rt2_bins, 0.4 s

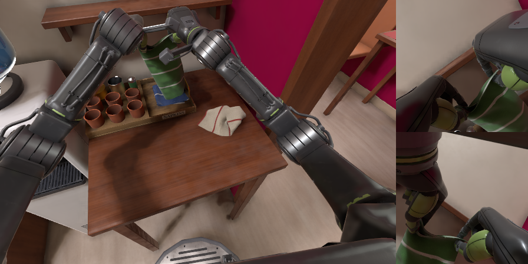R 688 -12 270, 72 27 -64, 61 20 77, 0, tips 15 40 123, 17 54 124, 7 45 63, -10 43 56, -22 42 51. L 673 76 244, 46 -2 -89, -88 -12 -46, 0, tips 13 -39 123, 17 -52 124, 7 -45 63, -10 -43 56, -22 -42 51. Base. Head -8 52. Camera 98 -10 535, 61 -9 -79, -14 -99 0

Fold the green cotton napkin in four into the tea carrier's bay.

0 127 128 129 128 128 128 255 128 128 128 128 128 128 128 128 128 128 128 128 128 128 128 127 127 130 128 128 128 255 128 128 128 128 128 128 128 128 128 128 128 128 128 128 128 128 128 128 128 128
